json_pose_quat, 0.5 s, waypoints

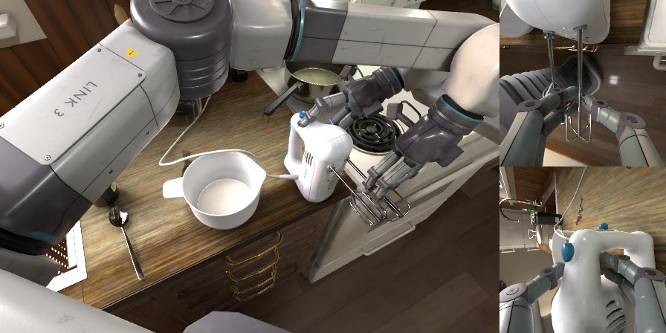R 537 44 1069, -43 72 -54, 41 -38 -83, 46, tips 0 -30 145, 12 29 146, -12 36 146. L 427 -103 1065, -22 26 -94, 65 -68 -34, 3, tips 0 8 145, 12 -13 146, -12 -12 146. Camera 106 24 1481, 57 21 -79, 32 -95 -2
{"right": {"position": [0.537, 0.044, 1.069], "rotation": [0.469, -0.826, -0.300, 0.091], "gripper": 0.046, "thumb": [0.000, -0.030, 0.145], "index": [0.012, 0.029, 0.146], "middle": [-0.012, 0.036, 0.146]}, "left": {"position": [0.427, -0.103, 1.065], "rotation": [0.164, -0.914, -0.367, 0.057], "gripper": 0.003, "thumb": [0.000, 0.008, 0.145], "index": [0.012, -0.013, 0.146], "middle": [-0.012, -0.012, 0.146]}}

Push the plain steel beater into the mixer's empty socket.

{"right": {"position": [0.532, 0.038, 1.069], "rotation": [0.469, -0.826, -0.300, 0.093], "gripper": 0.031, "thumb": [0.000, 0.001, 0.133], "index": [0.012, 0.003, 0.138], "middle": [-0.012, 0.012, 0.140]}, "left": {"position": [0.440, -0.089, 1.065], "rotation": [0.165, -0.913, -0.368, 0.056], "gripper": 0.001, "thumb": [0.000, -0.018, 0.129], "index": [0.012, 0.011, 0.135], "middle": [-0.012, 0.011, 0.134]}}
